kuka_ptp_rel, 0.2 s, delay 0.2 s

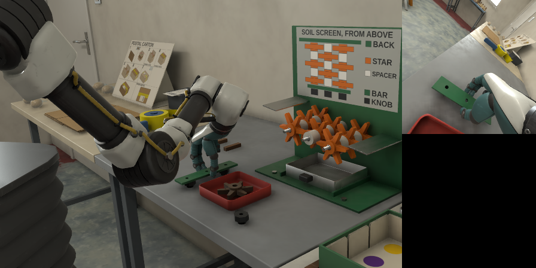R joints 31 16 77 45 -86 -54, 553 -261 30, 0 0 -100, 58 82 0, 34, tips 15 21 124, 24 70 125, 6 70 126, -10 40 66, -21 39 60. Torso joints 365. Base. Camera -504 -651 480, 89 34 -30, 33 -94 -8

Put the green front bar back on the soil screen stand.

GRIP(16.2)
SET_thumb({thumb_x 1.1, thumb_y 5.4, thumb_z -2.1})
SET_index({index_x 0.0, index_y -2.6, index_z -1.0})
SET_middle({middle_x 0.0, middle_y -3.2, middle_z -1.2})
SET_ring({ring_x 0.0, ring_y 0.0, ring_z -1.3})
SET_little({little_x 0.9, little_y 0.0, little_z -0.2})
